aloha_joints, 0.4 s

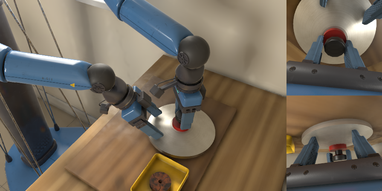R joints -29 3 77 0 -39 0, 521 26 42, 57 31 -76, -48 88 0, 75. L joints -17 32 49 0 -80 56, 586 63 65, 0 0 -100, -63 78 0, 47. Torso joints 802. Base. Camera 726 -430 627, -35 64 -69, 88 48 0
[-0.292, 0.553, 0.852, -0.001, -1.403, 0.974, 0.50, -0.500, 0.045, 1.344, 0.004, -0.680, -0.003, 0.80, 0.802, 0.000, 0.000, 0.000]

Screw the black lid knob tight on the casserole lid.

[-0.292, 0.561, 0.838, -0.003, -1.399, 1.870, 0.50, -0.502, 0.054, 1.318, 0.000, -0.677, -0.001, 0.80, 0.801, 0.000, 0.000, 0.000]
